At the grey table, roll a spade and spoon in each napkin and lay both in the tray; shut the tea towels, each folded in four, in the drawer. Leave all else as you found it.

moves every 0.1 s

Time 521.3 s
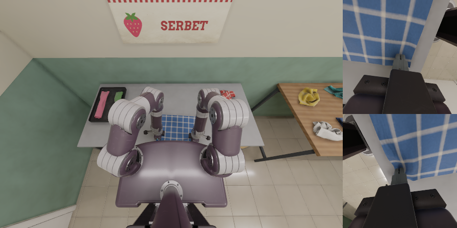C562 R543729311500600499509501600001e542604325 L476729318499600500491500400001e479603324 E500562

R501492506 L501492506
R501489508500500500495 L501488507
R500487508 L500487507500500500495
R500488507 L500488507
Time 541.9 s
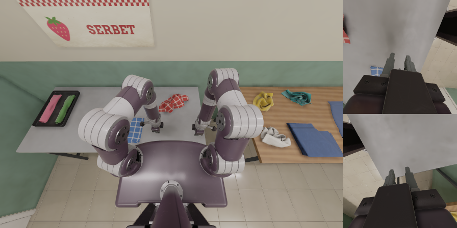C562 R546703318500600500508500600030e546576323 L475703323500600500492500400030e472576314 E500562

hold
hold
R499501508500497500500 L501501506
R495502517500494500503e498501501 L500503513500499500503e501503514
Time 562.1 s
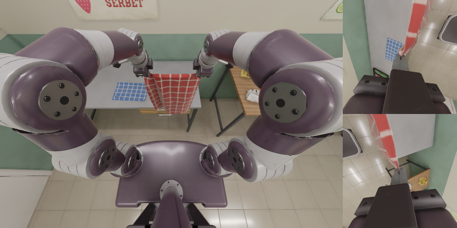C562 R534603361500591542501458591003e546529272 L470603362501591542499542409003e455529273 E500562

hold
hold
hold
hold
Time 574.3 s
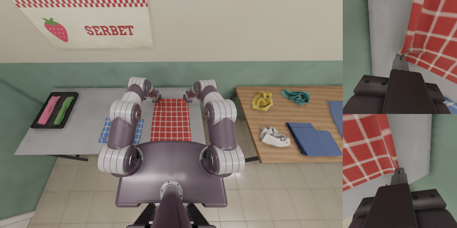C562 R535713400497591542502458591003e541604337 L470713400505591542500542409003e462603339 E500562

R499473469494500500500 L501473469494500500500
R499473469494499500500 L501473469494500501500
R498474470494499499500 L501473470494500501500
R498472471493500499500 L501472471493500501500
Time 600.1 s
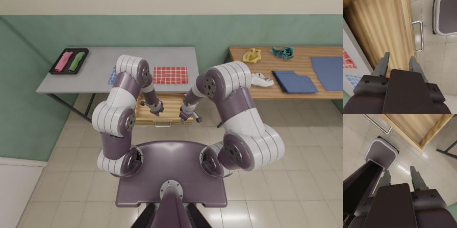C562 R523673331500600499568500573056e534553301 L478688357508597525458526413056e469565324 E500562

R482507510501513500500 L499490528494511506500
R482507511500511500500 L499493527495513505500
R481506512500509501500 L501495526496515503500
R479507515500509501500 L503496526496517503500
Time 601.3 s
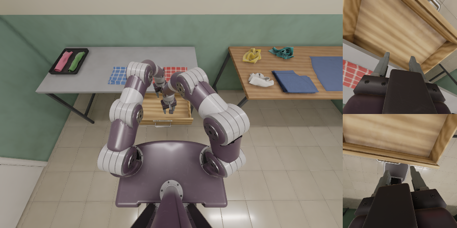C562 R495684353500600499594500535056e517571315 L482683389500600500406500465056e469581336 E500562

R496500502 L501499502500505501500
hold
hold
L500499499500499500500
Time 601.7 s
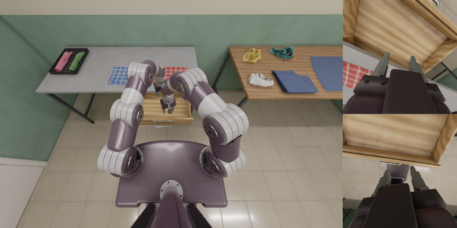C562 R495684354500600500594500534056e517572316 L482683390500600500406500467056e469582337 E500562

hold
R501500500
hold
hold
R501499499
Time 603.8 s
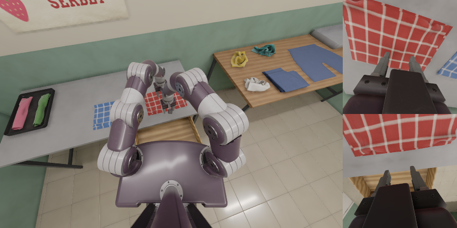C562 R495684353501600500594500534056e518572313 L482684389500600500406500466056e470582333 E500562

B540522477
B534518481
B525513486
B517509490
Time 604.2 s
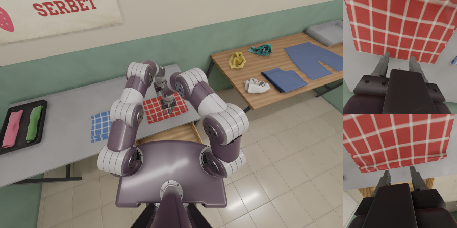C563 R495684353501600500594500534056e517572314 L482684389500600500406500466056e470581334 E500562

B509505495
hold
hold
hold
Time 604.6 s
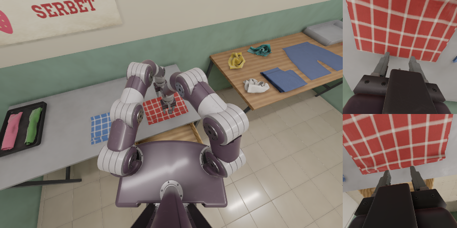C562 R495684354500600500594500534056e516572316 L482683390500600500406500466056e469581337 E500562

hold
hold
hold
hold
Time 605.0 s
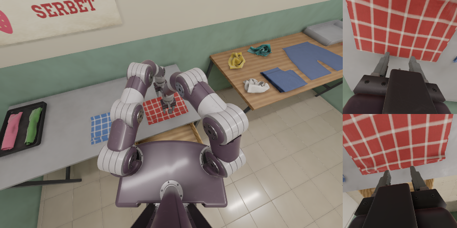C562 R495684354500600500594500534056e517572316 L482684390500600500406500466056e470582337 E500562

R500500498 L500500499
R500507498 L500507500
R500515498 L499516501
R499521499 L498522503
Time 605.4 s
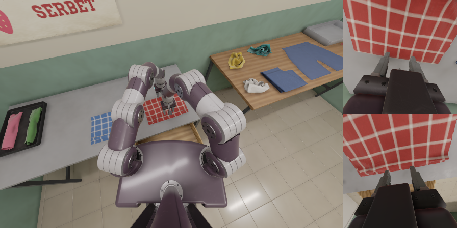C562 R495689353501600500594500534056e516574317 L481689390500600500406500466056e469585338 E500562

R499524498 L498525502
R499522497 L499523501
R500518497501500501500 L500519501
R500513498 L500513500
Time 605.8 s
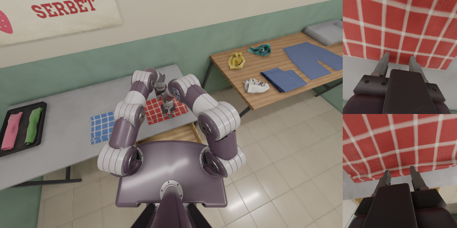C562 R495698352500600500594500534056e514582319 L481698391500600500406500466056e469594340 E500562

R500509499 L500509499
R500506499 L500507499
R501506499 L500506499
R500504499 L500504499
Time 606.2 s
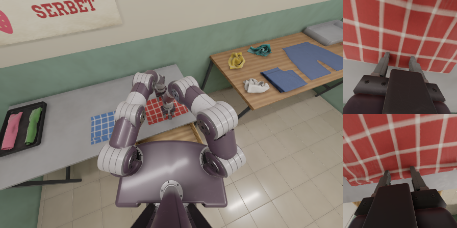C562 R495702353500600500594500534056e514585320 L481702391500600500406500466056e469598340 E500562

R500502499 L501502499
hold
hold
hold
L500500499
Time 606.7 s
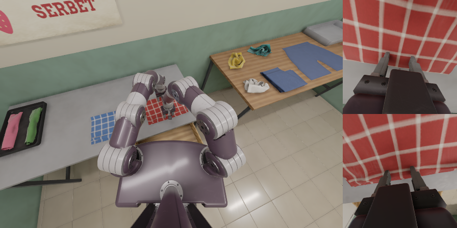C562 R494702353500600500594500534056e513585320 L481702391500600500406500466056e470598341 E500562

R500501499500500500492 L500501499500501500492
hold
L500501499
hold
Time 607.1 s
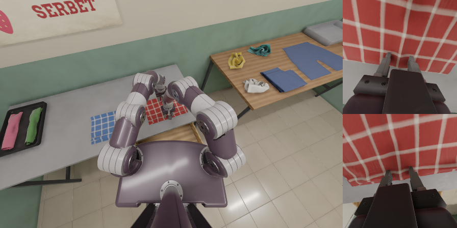C562 R494702353500600500594500534048e513585321 L481702392500600500406500467048e470598341 E500562

R501501499500500500494 L500501499500500500494
hold
R501501499500500500494 L500501499500500500494
hold
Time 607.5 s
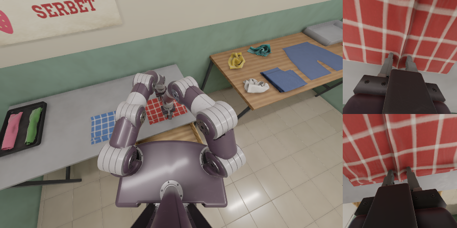C562 R495702353500600500594500534037e513585321 L481702392500600500406500467037e470599341 E500562

hold
R500501499500500500493 L500501499500500500493
hold
hold
hold
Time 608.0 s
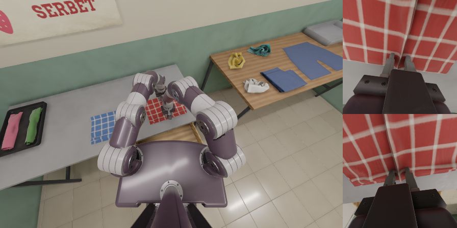C562 R494702353500600500594500534030e513585321 L481702392500600500406500467030e469599341 E500562

R500501499500500500494 L500501499500500500493
hold
hold
hold
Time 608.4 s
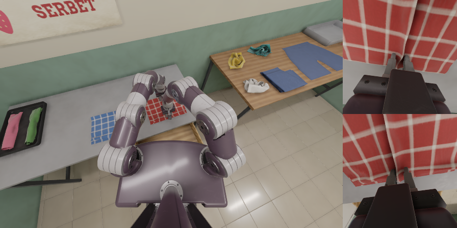C562 R494702353500600500594500534024e513585321 L481702392500600500406500467023e469599341 E500562

R501501499500500501494 L500501499501500500494
hold
hold
hold
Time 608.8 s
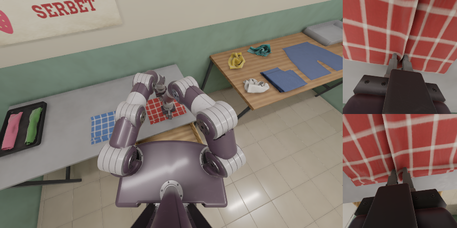C562 R495702353500600500594500534018e513585321 L481702392500600501406500467018e470598341 E500562

R500501499500500500493 L500501499500500500493
hold
hold
hold
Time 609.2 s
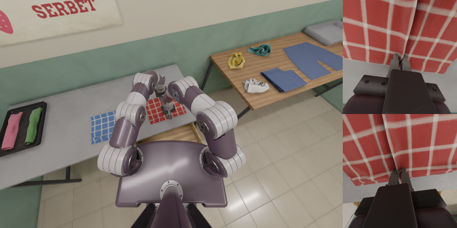C562 R494702353500600500594500534013e513585321 L481702392500600501406500467011e469598341 E500562

R501502499500500500494 L500501499500500500496
hold
hold
hold
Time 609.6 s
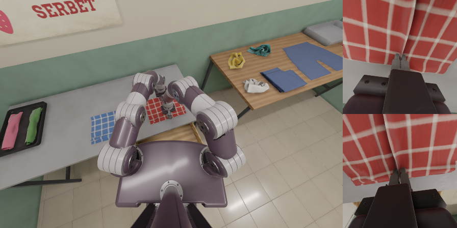C562 R494702353500600500594500534010e513585321 L481702392500600501406500467005e469598341 E500562

R501502498500500500495 L500501499500500500495
hold
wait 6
R500502498 L500500499
R500500498 L500497499
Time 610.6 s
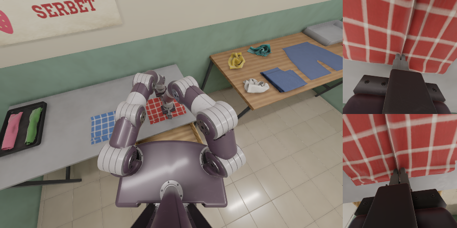C562 R494701353500600501594500534008e513585321 L481702392500600501406500467002e469598341 E500562

R501497498 L500494499
R501494498 L500490499
R501491498 L500488498
R500488498 L500486498
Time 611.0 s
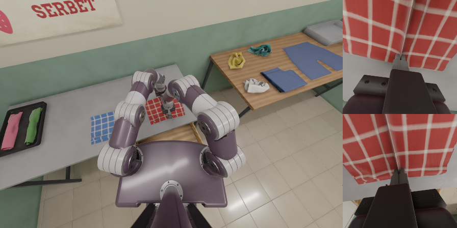C562 R495699353500600500594500534005e514582319 L481699391500600501406500467002e469595340 E500562

R500483499 L500482499
R500478499 L501478499501500500500
R501474499 L501473499
R500471499500500500490 L500471499501500500500
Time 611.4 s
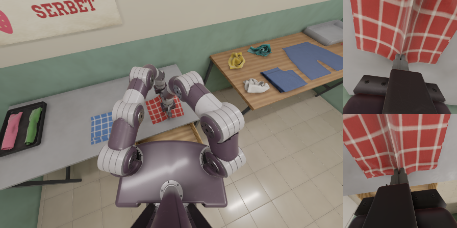C562 R495690353500600501594500534005e515575317 L481690391500600502406501467002e469587338 E500562

R500473499 L500473498501500500500
R500478499 L500478498501500500500
R500487500 L501487499501500500500
hold
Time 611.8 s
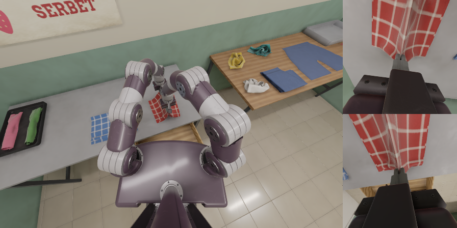C562 R494680353500600500594500533005e517569315 L481681391500600503406501467002e469579336 E500562

hold
hold
hold
hold
L500499499
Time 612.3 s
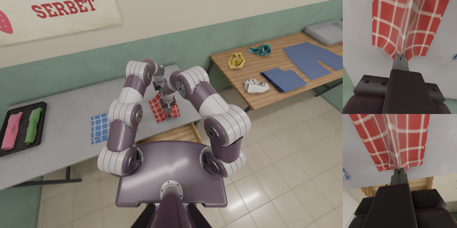C562 R494681353500600500594500533005e517569315 L481681391500600503406501467002e469579336 E500562

R501498499 L500498499
R501492498501499500500 L500492498501499500500
R501485498502499501500 L500484497
R502478496502499501500 L501478496500498500500
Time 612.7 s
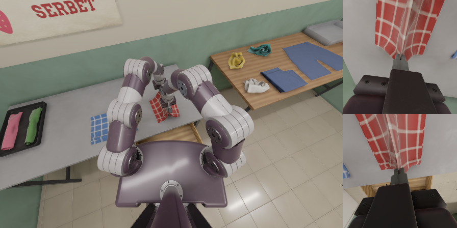C562 R495676352499600502594500534005e518566313 L481676390500600504406502466002e469576335 E500562

R503474495502498501500 L501474495500498499500
R503475495502498501500 L500474494
R504476495501498501500 L500475493501498500500
R506477494501493500500 L499478490501493500500
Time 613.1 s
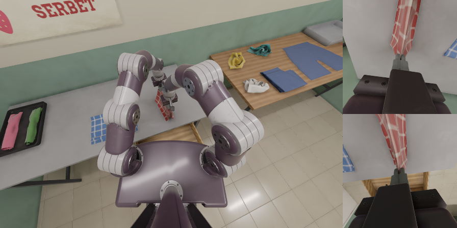C562 R496665351497600505592501538005e521558307 L481665388501600506408503462002e468568331 E500562

R509479492501488499500 L498479487500488499500
R511481491500487499500 L496480484499486499500
R513482491500487499500 L495482481499486500500
R514486491500486499500 L495486479499487500500
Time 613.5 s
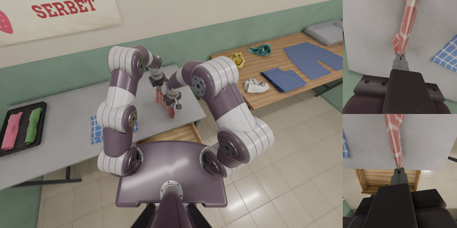C562 R501657347497600505583500556005e526551302 L479657381501600506417504444002e466559325 E500562

R514491491500486498500 L495491478499487499500
R513495491500486498500 L496495478499486499500
R512498491499486499500 L497498477498486500500
R511499491499486499500 L498499476498486500500
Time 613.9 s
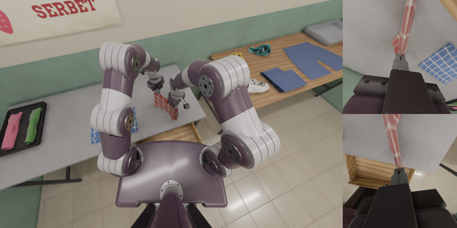C562 R507656344497600503569499572005e529548298 L477656372501600504431504428002e465552319 E500562

R511499491499486498500 L498500476498486500500
R511499491498486498500 L498500475498486500500
R511500490498486498500 L499499474498486500500
R510500491499486499500 L500499473498486500500
